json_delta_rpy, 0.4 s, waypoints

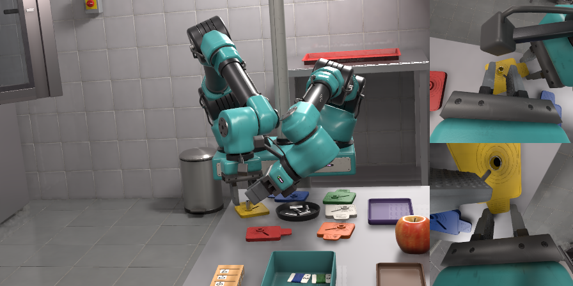R 751 -57 15, 7 3 -100, 35 -94 -1, 33. L 829 -22 49, -3 -83 -56, -100 5 -1, 24. Camera 2463 173 572, -96 -16 -23, -15 99 -8

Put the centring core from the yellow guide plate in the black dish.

{"right": {"position": {"x": 0.1, "y": -0.1, "z": 0.2}, "grip": 0.00}, "left": {"position": {"x": -0.5, "y": -20.6, "z": -10.6}, "rotation": {"roll": 0.0, "pitch": -0.1, "yaw": 0.1}}}
